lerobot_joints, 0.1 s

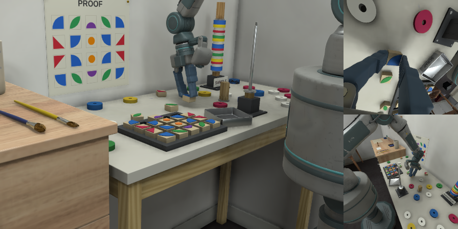R joints 10 55 90 0 52 -90, 557 -88 51, -29 5 -96, -94 16 29, 32. Torso joints 229. Base. Camera -150 1013 348, 56 -78 -28, -80 -59 4
{"j1.pos": 9.5, "j2.pos": 55.1, "j3.pos": 89.9, "j4.pos": 0.0, "j5.pos": 51.8, "j6.pos": -89.6, "grip.pos": 35, "t1.pos": 228.7, "forward.pos": 0.0, "left.pos": 0.0, "turn_left.pos": 0.0}

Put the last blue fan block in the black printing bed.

{"j1.pos": 8.3, "j2.pos": 51.0, "j3.pos": 92.0, "j4.pos": 0.5, "j5.pos": 53.9, "j6.pos": -88.7, "grip.pos": 24, "t1.pos": 228.7, "forward.pos": 0.1, "left.pos": -0.1, "turn_left.pos": 0.0}
